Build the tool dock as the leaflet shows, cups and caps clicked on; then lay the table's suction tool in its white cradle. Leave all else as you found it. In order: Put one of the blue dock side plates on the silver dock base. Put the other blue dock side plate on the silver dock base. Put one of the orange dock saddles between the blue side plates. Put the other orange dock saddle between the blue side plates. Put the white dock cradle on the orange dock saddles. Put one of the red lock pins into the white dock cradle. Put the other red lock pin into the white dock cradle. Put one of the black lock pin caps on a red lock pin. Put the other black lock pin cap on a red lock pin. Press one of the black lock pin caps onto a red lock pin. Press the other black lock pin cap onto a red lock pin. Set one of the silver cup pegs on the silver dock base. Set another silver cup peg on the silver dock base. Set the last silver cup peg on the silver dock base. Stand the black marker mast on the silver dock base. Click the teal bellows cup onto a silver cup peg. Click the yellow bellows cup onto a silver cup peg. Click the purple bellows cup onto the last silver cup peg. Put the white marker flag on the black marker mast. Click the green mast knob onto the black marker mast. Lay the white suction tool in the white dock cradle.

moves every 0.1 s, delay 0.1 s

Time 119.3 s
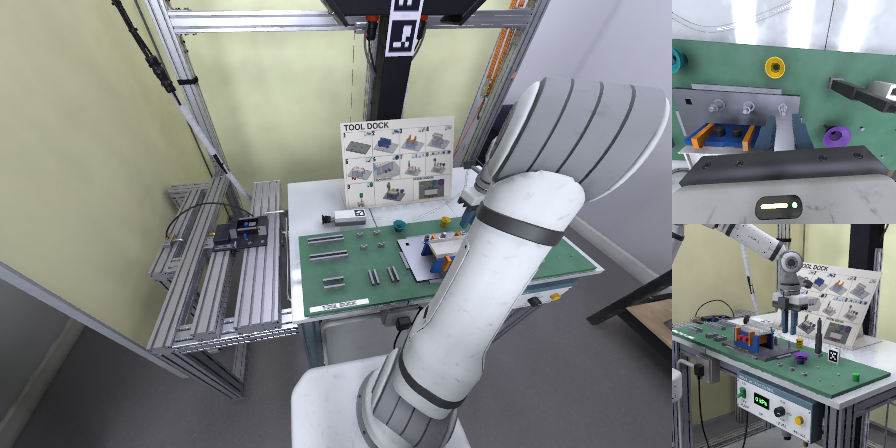C544 R602623375500600500595500530022e555527303

R532465525500506500500
R537475529500506500500
R534484526499505500500
R526491520500504500500
R516499512500503500500
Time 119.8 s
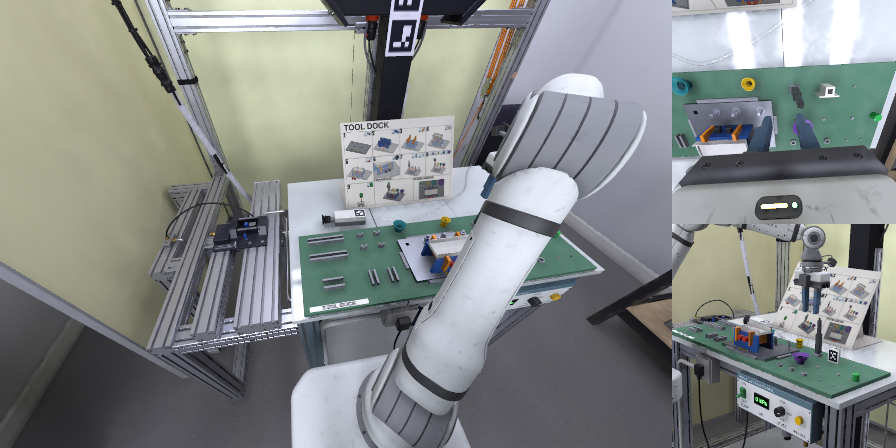C544 R617605386500600500598500519033e563533311

R508505506500502500500
R503507503
R501506501
hold
R500501499500501500500
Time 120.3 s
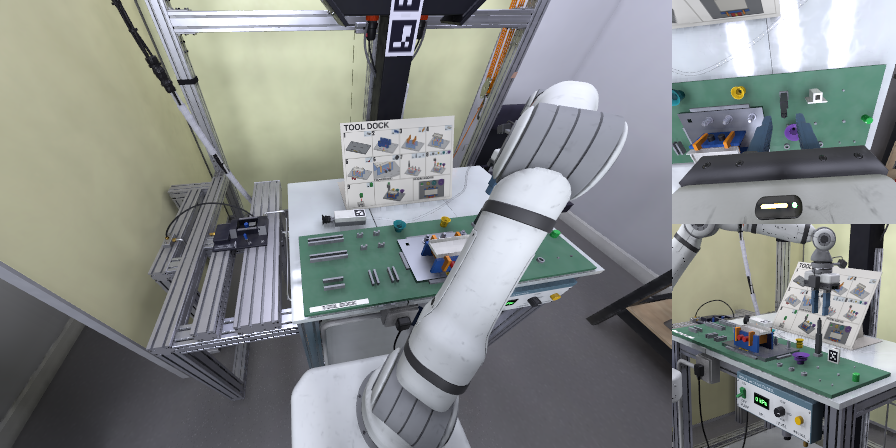C544 R622607390500600500599500516033e567536315

hold
R500499500
hold
hold
hold
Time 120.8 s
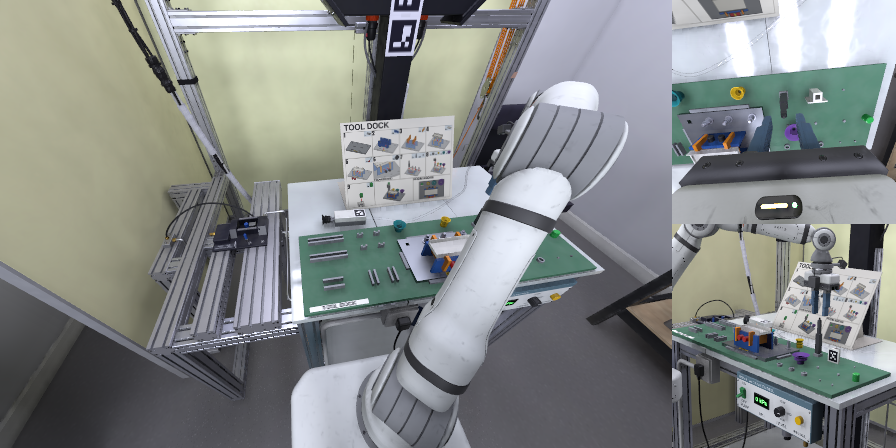C544 R622607390500600500599500515033e567536315

R500514500
R500528500
R501537501
R500538501
R500533500
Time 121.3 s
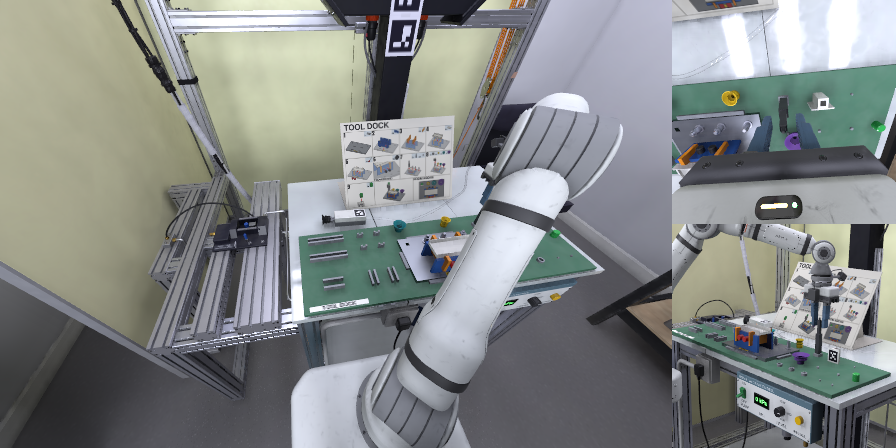C544 R622619390500600500599500515033e568537317

R500524500
R500512500
hold
R500500500
R500500500500499500466
hold
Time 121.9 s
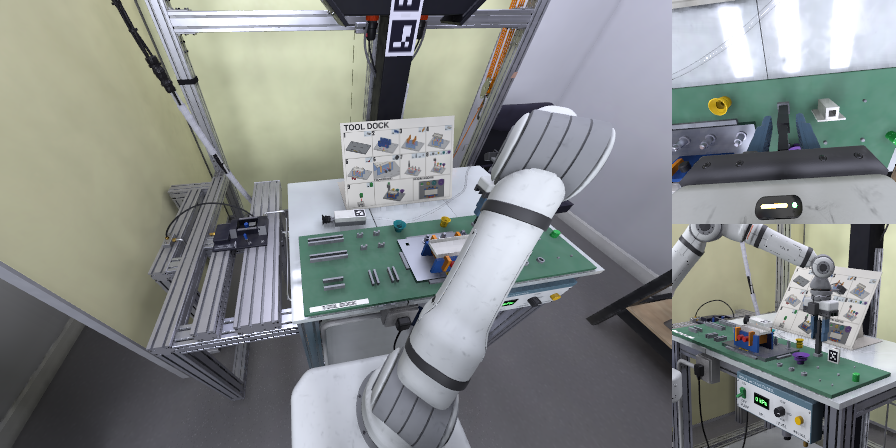C544 R622627390500600500599500515033e569539319

hold
hold
hold
hold
hold
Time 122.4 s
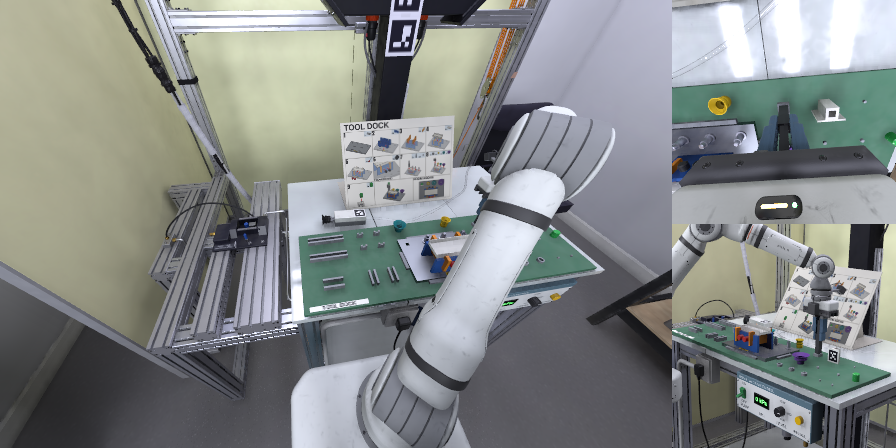C544 R622628390500600500599500516015e569539319

hold
R500485499
R497471498
R483468493
R465475488
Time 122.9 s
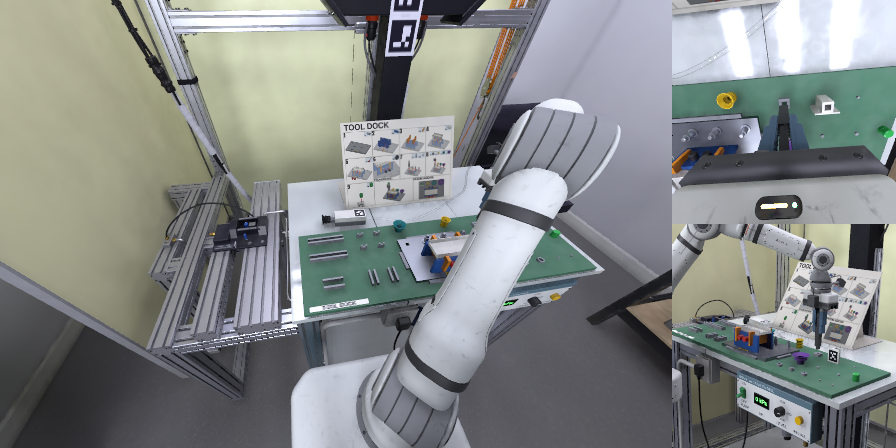C544 R621620390500600500599500516015e568538317

R451486483
R445494480
R443500479
R443500478
R443500478
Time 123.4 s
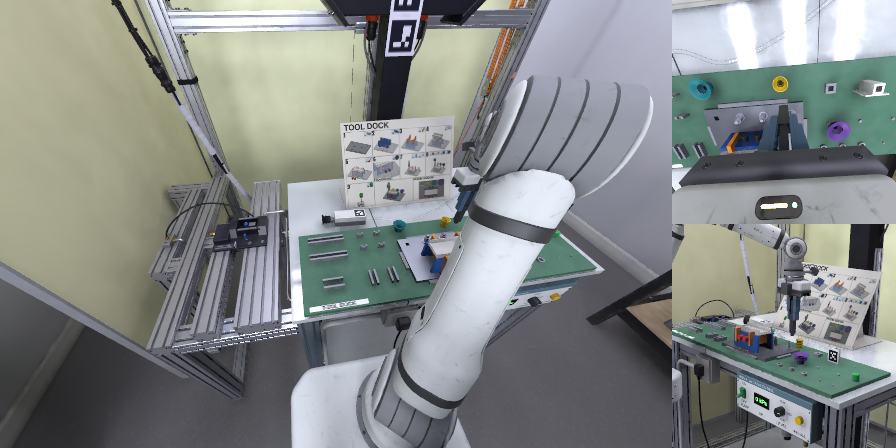C544 R594615380500600500599500516015e553527304

R443500479
R442500480
R445501480
R457508484
R470515489
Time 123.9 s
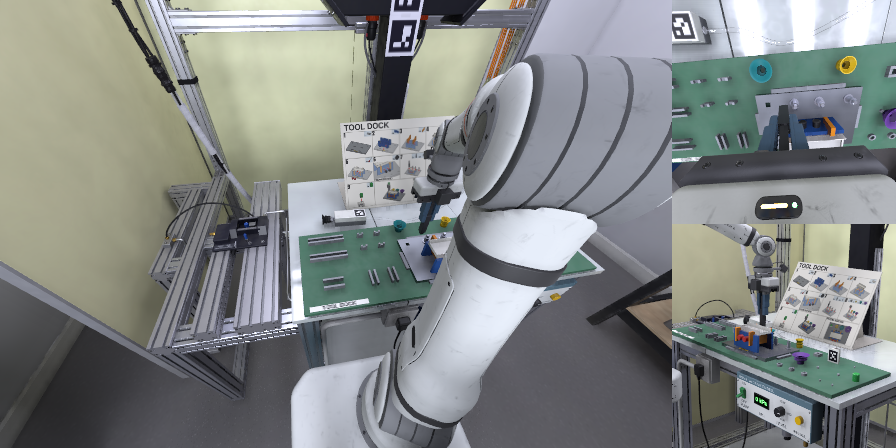C544 R564615370500600500599500516015e540521288

R484517495
R494513498500501500500
R499509500
R500506500
hold
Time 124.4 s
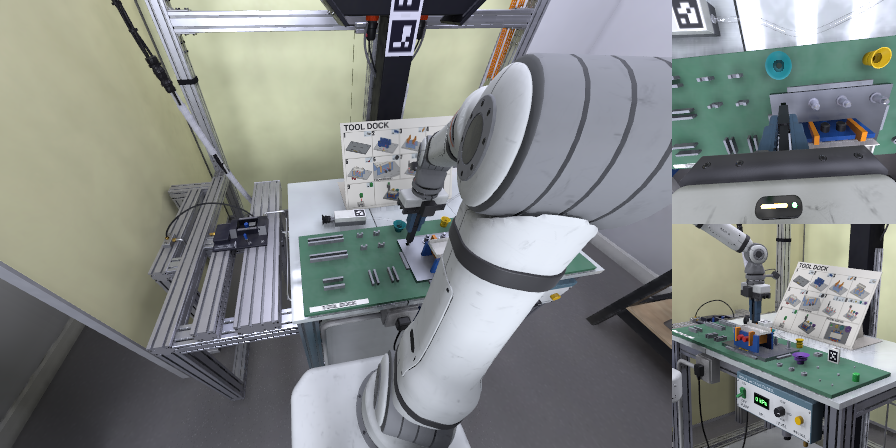C544 R558622368500600500599500515015e538520287

R500500500
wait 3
R500499500
R500498501498500500500
hold
R500502501
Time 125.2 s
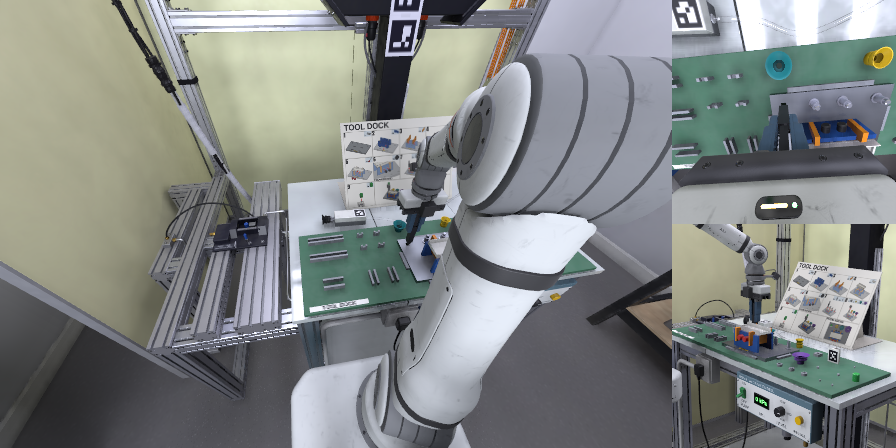C544 R558622368500600499599500515015e538521288

R500504500
R500505500
R500505500
R500506500
R500506500
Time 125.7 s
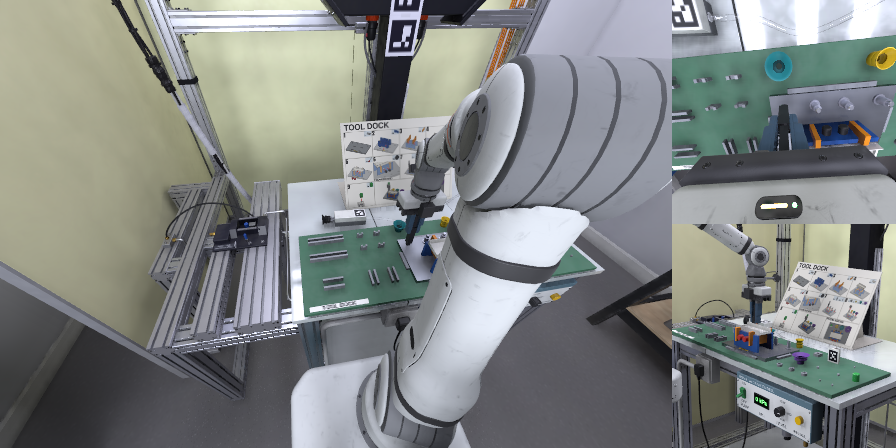C544 R558624368500600498599500515015e538521289

R500505500
hold
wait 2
R500500500500500500515
hold
hold
